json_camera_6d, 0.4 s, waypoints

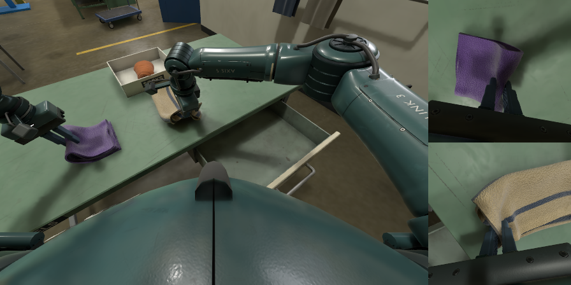R -99 -105 560, -12 37 92, -43 -85 29, 9. L -430 -3 487, 17 49 86, -82 56 -15, 14. Base. Head 0 54. Camera 1264, 0 -58 -81
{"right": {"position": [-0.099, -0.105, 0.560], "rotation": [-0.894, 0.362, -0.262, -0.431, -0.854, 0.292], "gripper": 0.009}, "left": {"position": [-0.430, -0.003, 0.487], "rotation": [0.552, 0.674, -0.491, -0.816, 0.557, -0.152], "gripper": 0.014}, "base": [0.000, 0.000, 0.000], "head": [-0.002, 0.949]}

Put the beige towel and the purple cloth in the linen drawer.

{"right": {"position": [-0.101, -0.116, 0.548], "rotation": [-0.894, 0.363, -0.262, -0.432, -0.852, 0.295], "gripper": 0.004}, "left": {"position": [-0.426, -0.013, 0.477], "rotation": [0.552, 0.672, -0.494, -0.821, 0.540, -0.184], "gripper": 0.006}, "base": [0.000, 0.000, 0.000], "head": [-0.002, 0.949]}
